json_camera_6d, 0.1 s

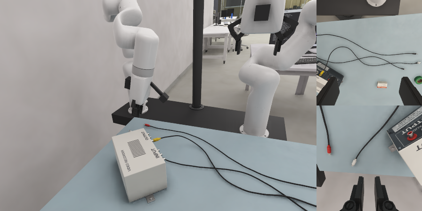R -80 15 719, -17 85 50, -29 44 -85, 17. L 289 -163 547, 7 89 44, 88 15 -44, 89. Camera 1283, -7 -89 -44
{"right": {"position": [-0.080, 0.015, 0.719], "rotation": [0.942, 0.292, -0.168, -0.288, 0.440, -0.851], "gripper": 0.017}, "left": {"position": [0.289, -0.163, 0.547], "rotation": [0.462, -0.424, 0.779, 0.884, 0.148, -0.443], "gripper": 0.089}}

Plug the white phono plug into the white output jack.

{"right": {"position": [-0.098, 0.016, 0.745], "rotation": [0.882, 0.369, -0.294, -0.441, 0.426, -0.790], "gripper": 0.017}, "left": {"position": [0.289, -0.163, 0.547], "rotation": [0.462, -0.424, 0.779, 0.884, 0.147, -0.444], "gripper": 0.089}}
